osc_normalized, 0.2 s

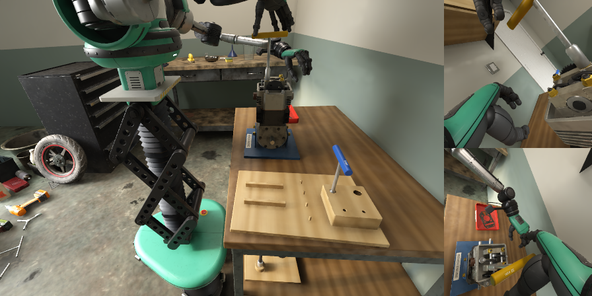R 406 85 1200, 4 -15 -99, 68 73 -8, 96, tips 16 -21 120, 23 117 119, 4 135 117, -15 130 111, -34 116 93. L 549 153 1043, 30 -51 -81, -37 72 -59, 42, tips 15 -18 124, 21 -75 125, 4 -76 125, -9 -41 57, -21 -41 52. Base. Camera 316 -740 1242, -10 85 -51, 100 8 -6

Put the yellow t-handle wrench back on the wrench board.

[-0.008, 0.001, 0.031, -0.123, -0.098, -0.311, -1.00, 0.000, 0.000, 0.000, 0.000, 0.000, 0.000, 0.000, 0.000, 0.000, 0.000, 0.000, 0.000, 0.000, 0.000, 0.000, 0.000, 0.000, 0.000, 0.000, 0.000, 0.000, 0.12, 0.000, 0.000, 0.000, 0.000, 0.000, 0.000, 0.000, 0.000, 0.000, 0.000, 0.000, 0.000, 0.000, 0.000, 0.000, 0.000, 0.000, 0.000]
